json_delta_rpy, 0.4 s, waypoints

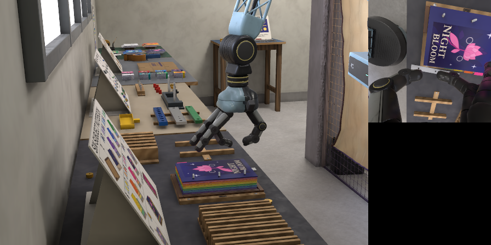R 555 242 99, 0 0 -100, 94 33 0, 30, tips 0 -28 158, 30 124 157, 0 26 160, -30 125 157. Camera 561 1594 526, 11 -96 -26, -99 -10 -2

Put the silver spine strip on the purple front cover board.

{"arm": {"position": {"x": -22.5, "y": -29.0, "z": -12.1}, "rotation": {"roll": -0.3, "pitch": 0.1, "yaw": -41.3}, "thumb": {"thumb_x": 0.0, "thumb_y": 0.1, "thumb_z": 0.1}, "index": {"index_x": 0.0, "index_y": 0.1, "index_z": -0.1}, "middle": {"middle_x": 0.0, "middle_y": -0.3, "middle_z": -0.1}, "ring": {"ring_x": 0.0, "ring_y": -0.4, "ring_z": -0.2}}}
